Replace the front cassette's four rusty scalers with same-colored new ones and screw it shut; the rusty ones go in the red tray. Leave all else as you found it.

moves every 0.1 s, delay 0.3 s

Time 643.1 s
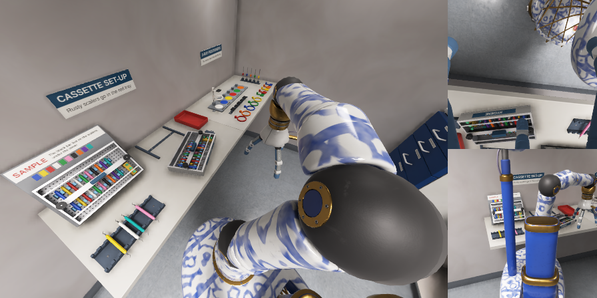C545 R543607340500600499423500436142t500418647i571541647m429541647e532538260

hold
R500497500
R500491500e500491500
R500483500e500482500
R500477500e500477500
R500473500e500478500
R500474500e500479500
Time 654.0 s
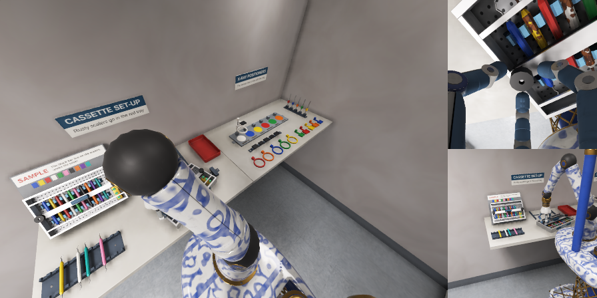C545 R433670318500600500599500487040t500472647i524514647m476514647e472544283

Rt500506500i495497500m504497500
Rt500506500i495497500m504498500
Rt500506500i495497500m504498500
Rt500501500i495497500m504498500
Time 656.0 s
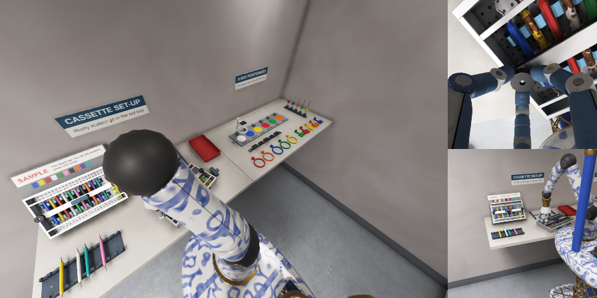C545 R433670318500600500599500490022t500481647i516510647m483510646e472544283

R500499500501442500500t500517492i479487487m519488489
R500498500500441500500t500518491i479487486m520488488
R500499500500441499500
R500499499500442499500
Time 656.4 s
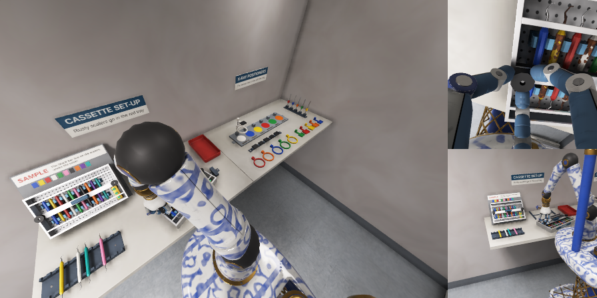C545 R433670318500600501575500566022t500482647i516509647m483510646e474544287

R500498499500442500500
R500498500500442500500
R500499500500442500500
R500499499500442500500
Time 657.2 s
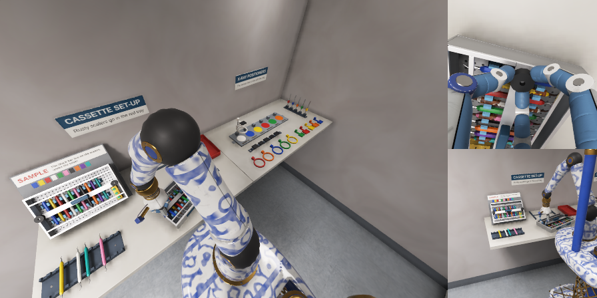C545 R433670317499600500426499567022t500482646i516510646m483510646e479544296

R500499499500441499500i481486487m521488487
R500499499500442500500
R500499499500442500500
R500499499500442500500
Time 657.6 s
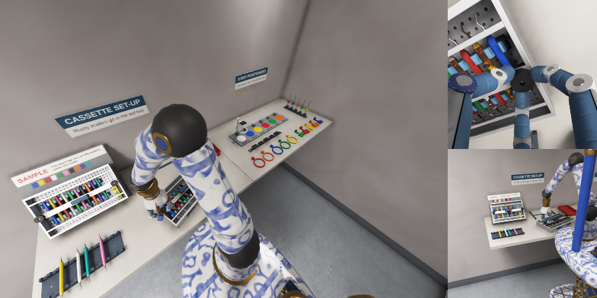C545 R433670317500600500401500488022t500482646i515510646m483509646e482544300

R500499499500441500500
R500499499500441500500
R500499498501442500500
R500499498501442500500
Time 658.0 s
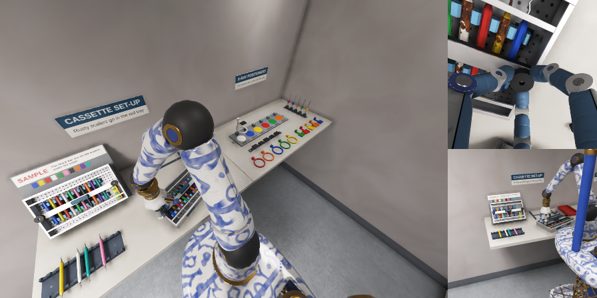C545 R433670318500600500443500418022t500481647i516509646m483509646e485545305

R500499498500442500500
R500499499500445500500t500514494i484491492m515491492
R500499499500466500500t500505498i494497498m505497498
R500499499500492500500t500499500i500500499m499500500
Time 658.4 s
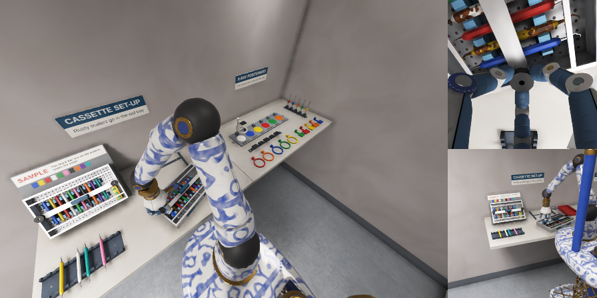C545 R433670318500600501524501403022t500481647i516508646m484509646e488547311

R500499499499523500500t500499500i501500500m499500500
R500499499499546500500t500498499i501500499m498501499
R500500499499556500500t500498500i501501500m498501500
R500500499500558500500t500495499i504504499m495503500
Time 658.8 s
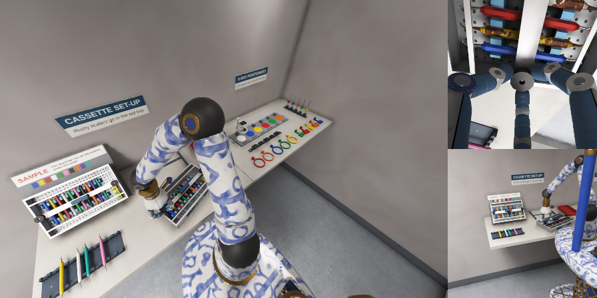C545 R433670318499600501555501417025t500479647i518509647m483510646e490548316

R500499500500558500500t500494500i504504500
R500499500499558500500t500496499
R500500501499558500500t500499500
R500500501500558500500
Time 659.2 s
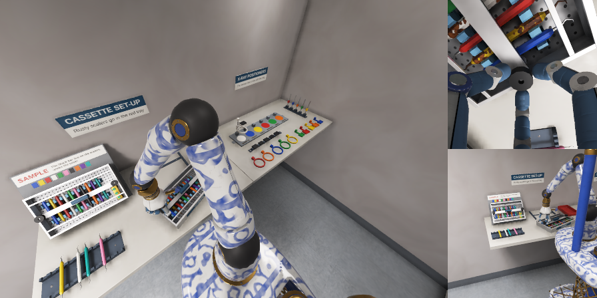C545 R433669317500600501479501402032t500475647i521511646m479512646e487546310

R500500500500558500500
R500499500500558500500
R500499500499558500500
R500500500499558501500
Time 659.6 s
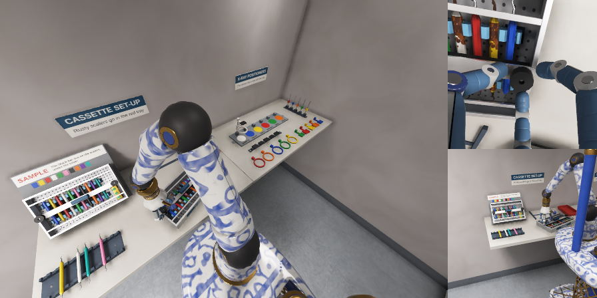C545 R433669317500600501413500451037t500473646i523513646m477513646e484545304

R501500500500558501500
R501500500500558500500
R500499500500558500500
R500499500499558500500
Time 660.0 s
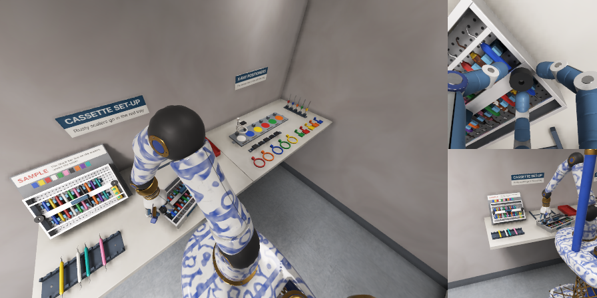C545 R433669317499600500405499532037t500473647i523513646m477513646e481544299

R500500500499558500500
R500500500500558500500
R500500500500557500500
R500499500500557501500
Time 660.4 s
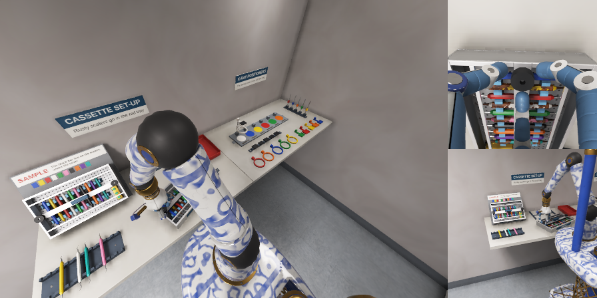C545 R433669317500600500462500592037t500473647i523513646m477513646e479543294

R500500501500558501500
R500500500500558500500t500503500i498499500m501499500
R500500500500558500500t500505500i496498500m503498500
R500499500500558501500t500505500
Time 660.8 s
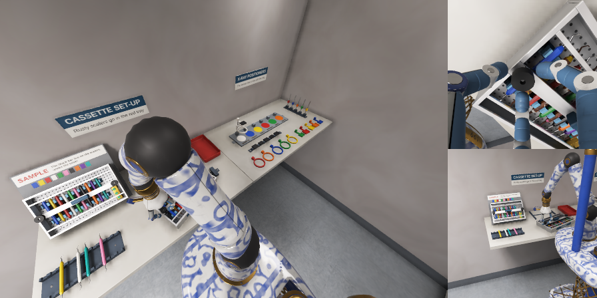C545 R433669317499600500543500590037t500473647i523513646m477513646e476543289

R501500500500558501500t500505500i496498500m503498500e496501492
R501500500500554500500t500505500i496498500m503498500
R500500500500535500500t500505500i496498500m503498500
Rt500499500i496498500m504498501
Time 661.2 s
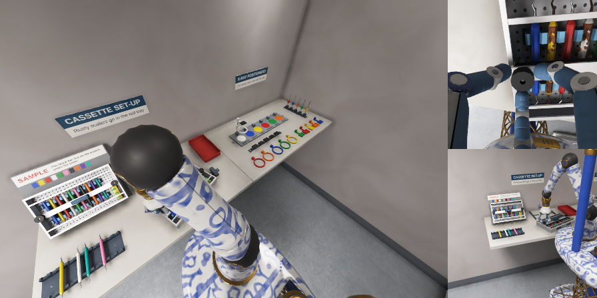C545 R433669317499600500596501528030t500478647i520511646m480511646e473544285

R500500500500502500500t500501499i499500499m500501500
Rt500508496i491495495m507496496
R500500500500496500500t500515493i483491491m515491491
R500500500500476500500t500519491i478488487m520488488
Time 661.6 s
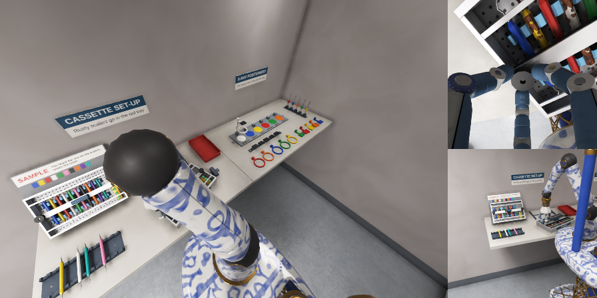C545 R433669317500600501599500487025t500479647i518510647m482510647e472544282

R500499500500455500500t500515494i482490490m517490491
R500499500500444500500t500513495i485490492m515492493
R501499500500442499500t500514494i483488490m517491491
R501499500501442499500t500516492i481487489m520490489
